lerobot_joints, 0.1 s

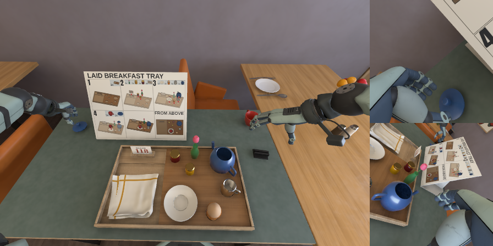R joints 169 55 11 115 27 -38 -88, 429 -267 211, 0 2 -100, 48 88 1, 81, tips 13 -19 98, 18 98 99, 3 98 100, -11 99 97. L joints 113 54 45 61 38 -9 -61, 612 500 88, -1 -1 -100, -98 -22 1, 40, tips 13 -13 104, 18 -66 105, 3 -66 105, -10 -66 102. Torso joints 678. Base. Head 0 49. Camera 132 1 609, 66 0 -75, 0 -100 0
{"right_j1.pos": 169.2, "right_j2.pos": 55.2, "right_j3.pos": 11.2, "right_j4.pos": 115.2, "right_j5.pos": 27.4, "right_j6.pos": -38.2, "right_j7.pos": -88.1, "right_grip.pos": 100, "right_thumb_x.pos": 12.9, "right_thumb_y.pos": -19.3, "right_thumb_z.pos": 98.5, "right_index_x.pos": 17.5, "right_index_y.pos": 97.8, "right_index_z.pos": 99.0, "right_middle_x.pos": 3.0, "right_middle_y.pos": 98.4, "right_middle_z.pos": 100.0, "right_ring_x.pos": -10.8, "right_ring_y.pos": 99.4, "right_ring_z.pos": 97.2, "left_j1.pos": 113.3, "left_j2.pos": 54.1, "left_j3.pos": 44.9, "left_j4.pos": 61.3, "left_j5.pos": 38.1, "left_j6.pos": -9.3, "left_j7.pos": -61.2, "left_grip.pos": 49, "left_thumb_x.pos": 12.8, "left_thumb_y.pos": -13.4, "left_thumb_z.pos": 104.2, "left_index_x.pos": 17.7, "left_index_y.pos": -65.7, "left_index_z.pos": 105.1, "left_middle_x.pos": 3.4, "left_middle_y.pos": -65.9, "left_middle_z.pos": 105.4, "left_ring_x.pos": -10.4, "left_ring_y.pos": -66.0, "left_ring_z.pos": 102.2, "t1.pos": 678.1, "forward.pos": 0.0, "left.pos": 0.0, "turn_left.pos": 0.0, "pan.pos": -0.1, "tilt.pos": 48.8}

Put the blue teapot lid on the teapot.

{"right_j1.pos": 171.1, "right_j2.pos": 64.1, "right_j3.pos": 16.8, "right_j4.pos": 114.9, "right_j5.pos": 41.8, "right_j6.pos": -33.2, "right_j7.pos": -88.5, "right_grip.pos": 100, "right_thumb_x.pos": 12.9, "right_thumb_y.pos": -19.3, "right_thumb_z.pos": 97.9, "right_index_x.pos": 17.5, "right_index_y.pos": 97.8, "right_index_z.pos": 99.0, "right_middle_x.pos": 3.1, "right_middle_y.pos": 97.7, "right_middle_z.pos": 100.5, "right_ring_x.pos": -10.6, "right_ring_y.pos": 98.5, "right_ring_z.pos": 97.1, "left_j1.pos": 108.2, "left_j2.pos": 49.6, "left_j3.pos": 45.5, "left_j4.pos": 52.4, "left_j5.pos": 36.9, "left_j6.pos": -10.6, "left_j7.pos": -57.6, "left_grip.pos": 50, "left_thumb_x.pos": 13.0, "left_thumb_y.pos": -12.6, "left_thumb_z.pos": 104.0, "left_index_x.pos": 17.7, "left_index_y.pos": -65.8, "left_index_z.pos": 105.0, "left_middle_x.pos": 2.6, "left_middle_y.pos": -65.6, "left_middle_z.pos": 105.2, "left_ring_x.pos": -10.4, "left_ring_y.pos": -66.1, "left_ring_z.pos": 102.1, "t1.pos": 677.0, "forward.pos": 0.0, "left.pos": 0.0, "turn_left.pos": 0.0, "pan.pos": -0.1, "tilt.pos": 48.8}
